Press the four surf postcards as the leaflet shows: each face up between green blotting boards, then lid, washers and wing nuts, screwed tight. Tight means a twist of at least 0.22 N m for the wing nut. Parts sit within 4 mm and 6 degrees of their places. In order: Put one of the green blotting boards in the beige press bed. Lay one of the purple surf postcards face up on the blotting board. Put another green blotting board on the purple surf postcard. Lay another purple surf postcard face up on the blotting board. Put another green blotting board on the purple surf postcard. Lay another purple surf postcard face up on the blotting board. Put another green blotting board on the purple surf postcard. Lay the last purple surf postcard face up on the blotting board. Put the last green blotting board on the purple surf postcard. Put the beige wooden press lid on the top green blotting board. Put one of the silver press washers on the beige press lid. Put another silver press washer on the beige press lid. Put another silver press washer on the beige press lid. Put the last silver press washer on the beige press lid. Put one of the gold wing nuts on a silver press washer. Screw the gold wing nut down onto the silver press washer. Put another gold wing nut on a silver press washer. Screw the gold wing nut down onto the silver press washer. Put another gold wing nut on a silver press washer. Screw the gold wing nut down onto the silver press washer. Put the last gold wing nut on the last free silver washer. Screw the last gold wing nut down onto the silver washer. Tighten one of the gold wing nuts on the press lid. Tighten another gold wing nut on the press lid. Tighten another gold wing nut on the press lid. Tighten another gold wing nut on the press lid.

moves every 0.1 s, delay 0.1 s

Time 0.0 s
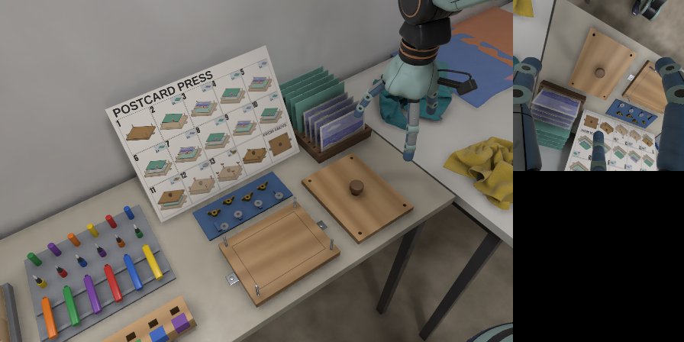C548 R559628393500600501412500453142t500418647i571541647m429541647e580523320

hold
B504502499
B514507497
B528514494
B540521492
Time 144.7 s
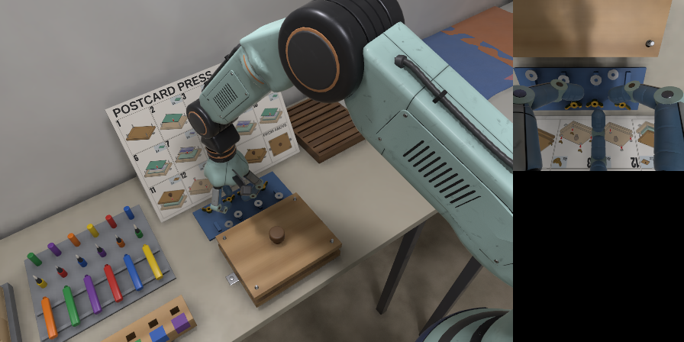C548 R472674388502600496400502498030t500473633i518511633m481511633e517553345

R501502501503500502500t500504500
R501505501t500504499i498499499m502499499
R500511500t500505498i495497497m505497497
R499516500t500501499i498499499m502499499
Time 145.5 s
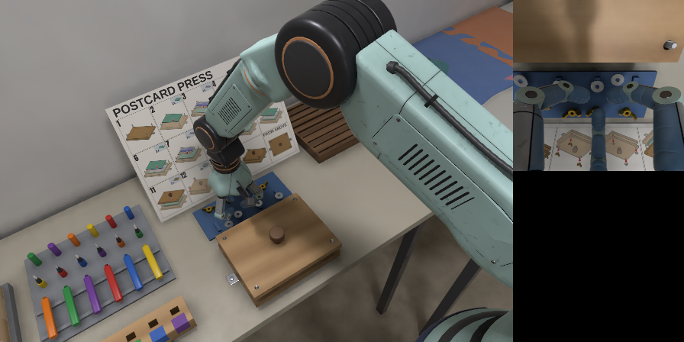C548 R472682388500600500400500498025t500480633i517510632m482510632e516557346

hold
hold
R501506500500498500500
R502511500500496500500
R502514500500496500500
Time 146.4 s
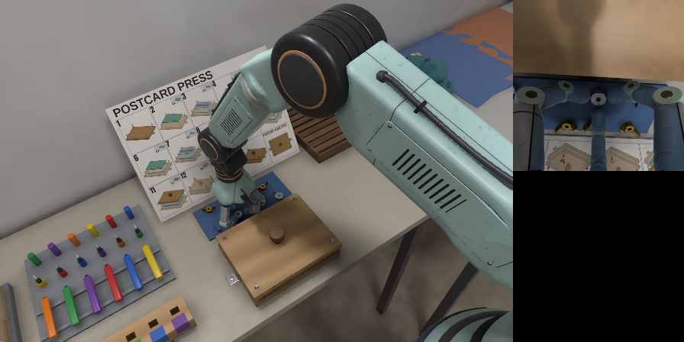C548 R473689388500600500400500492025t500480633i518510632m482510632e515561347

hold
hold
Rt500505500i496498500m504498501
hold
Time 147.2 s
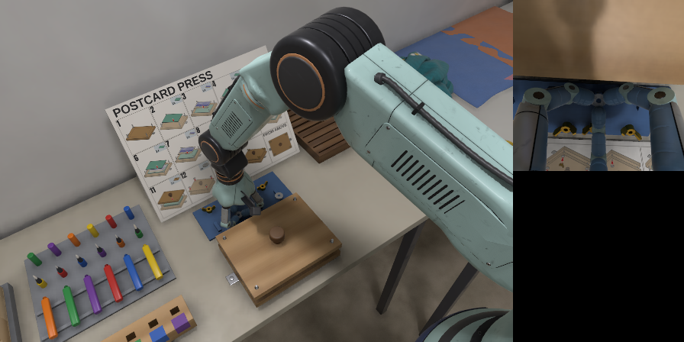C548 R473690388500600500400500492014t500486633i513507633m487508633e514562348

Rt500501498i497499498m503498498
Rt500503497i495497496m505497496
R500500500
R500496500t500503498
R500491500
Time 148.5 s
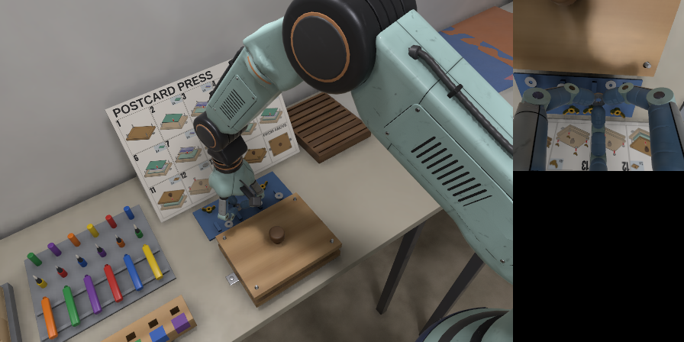C548 R475674378500600500400500492014t500486633i513507633m487507632e518544339

R511498449
R511499450
R511499450
R511499452
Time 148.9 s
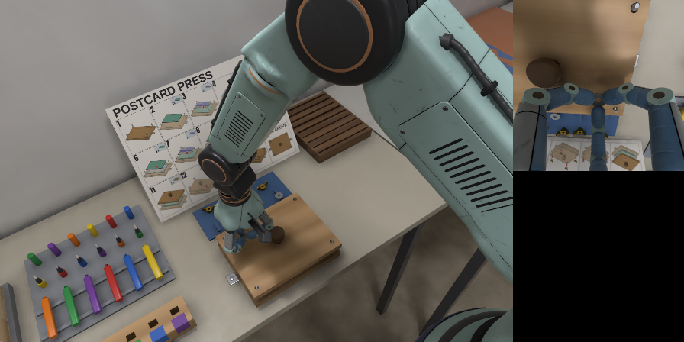C548 R479673359500600500400500492014t500486633i513507633m487507632e518538331

R510499456
R508499465
R506500477
R503500488
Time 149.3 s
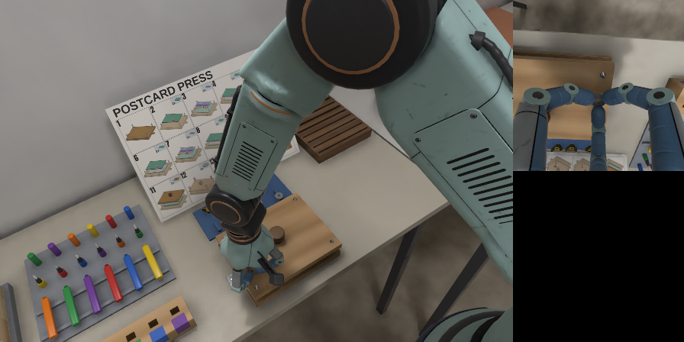C548 R483673340500600500400500492014t500486633i513507633m487507632e518532322

hold
hold
hold
hold
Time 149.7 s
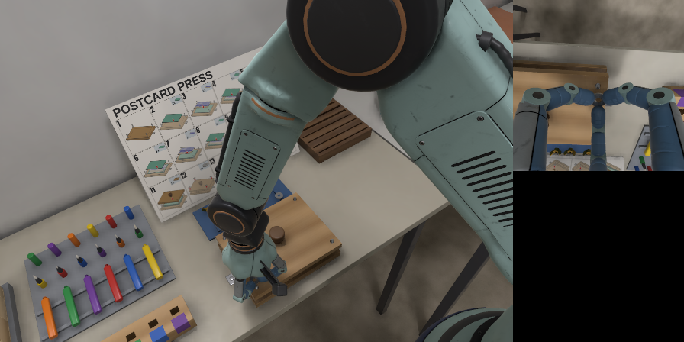C548 R484673337500600500400500492014t500486633i513507633m487507632e518531321

R502505499
R503510497
R502512498
R501511499
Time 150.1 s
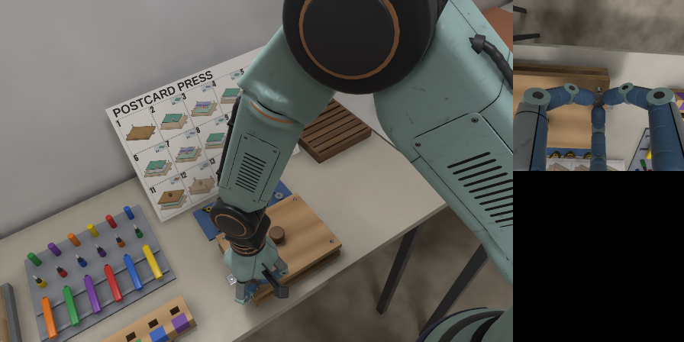C548 R485675336500600500400500492014t500486633i513507633m487507632e517533321

R500509501
R498506502
hold
R500502500
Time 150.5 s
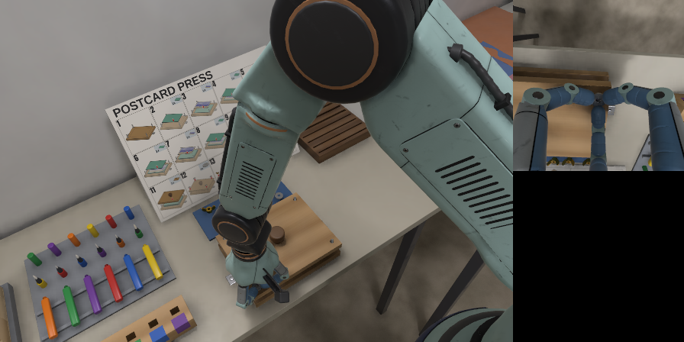C548 R485679336500600499400500492014t500486633i513507633m487507632e515536323

R500503500
R500503500
R500502500
hold
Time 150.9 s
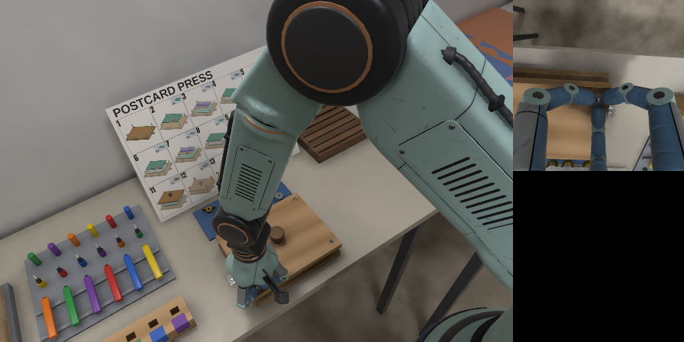C548 R485680336500600500400500492014t500486633i513507633m487507632e514536323

hold
hold
Rt500501499i498499498m503499498
Rt500500501i499500500m501500500
Rt500498500i502501500m498501500
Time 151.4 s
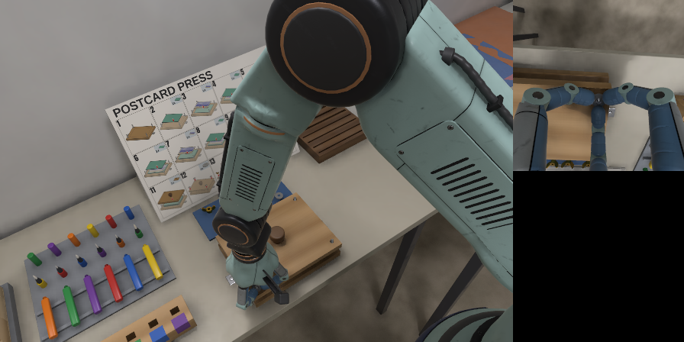C548 R485680336500600500400500492014t500486633i513507633m487507632e514537323

Rt500495500i504502500m496502500
Rt500494499i505503500m495503500
Rt500496500m497502500
hold
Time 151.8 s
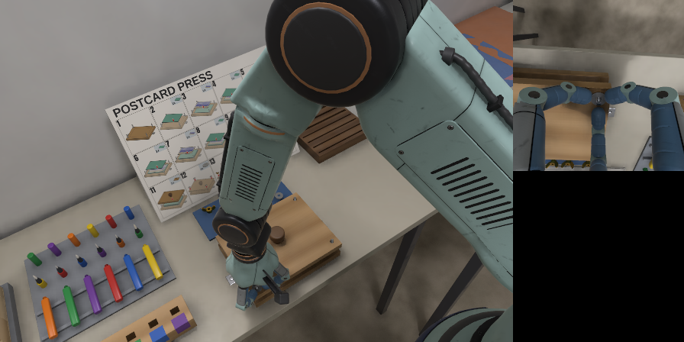C548 R485680336500600500400500492021t500481633i516509633m484509632e514537323

hold
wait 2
R500497500
R500493500
R500486501
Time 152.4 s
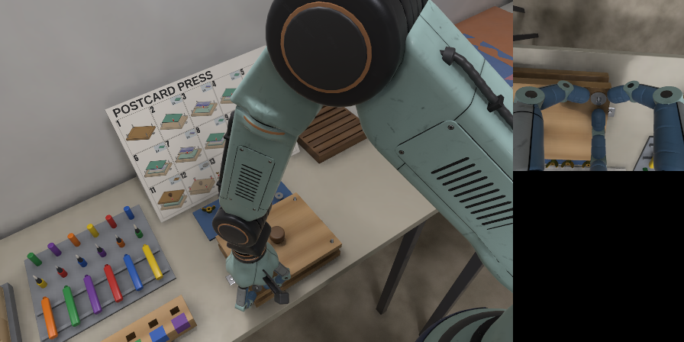C548 R485679336500600500400500492025t500479633i518510633m482510633e515535323

R500478502
R500477510500501500500
R500483521
R500491533500501500500
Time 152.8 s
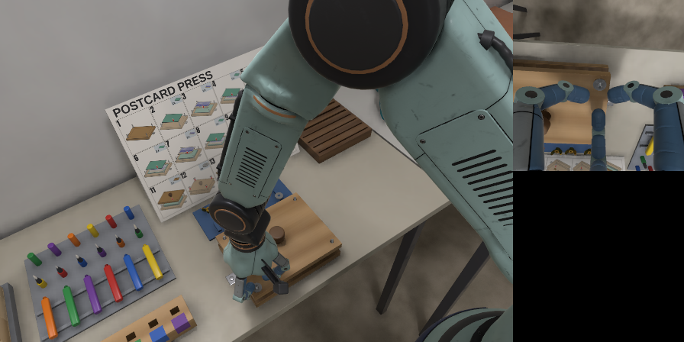C548 R485671339500600500400500492025t500479633i518510633m482510632e520530322

R500496544
R500500550500501500500
R499500552
R499500551501501500500
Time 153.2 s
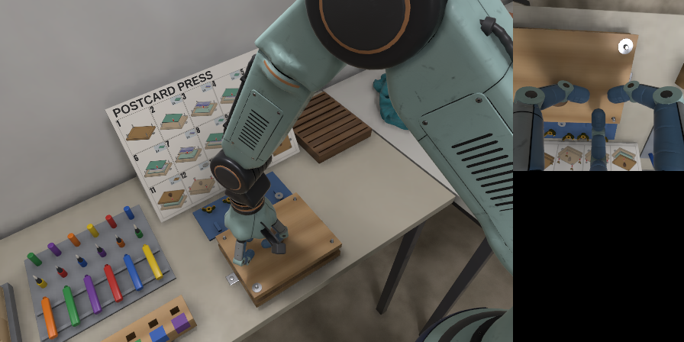C548 R485669356500600499400500493025t500479633i518510633m482510632e523533329

R500500551501501500500
R500500551501501500500
R500501551501501500500
R499503545501501500500
